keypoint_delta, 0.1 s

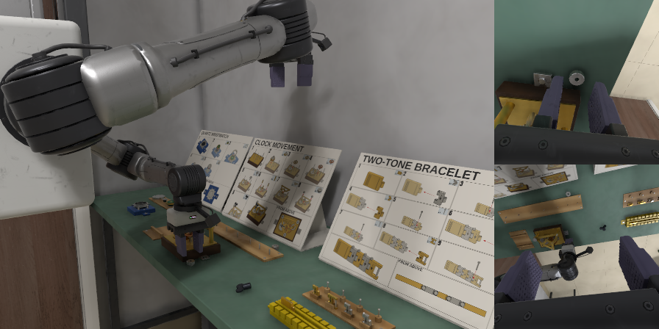R 109 -27 1020, 0 100 0, 54 0 -84, 94. L -150 378 951, 0 100 0, -85 0 -53, 33. Base. Camera 424, 0 17 98, 100 2 0

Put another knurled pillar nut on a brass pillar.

R500500500 L500503499501500498500499500 B500500500
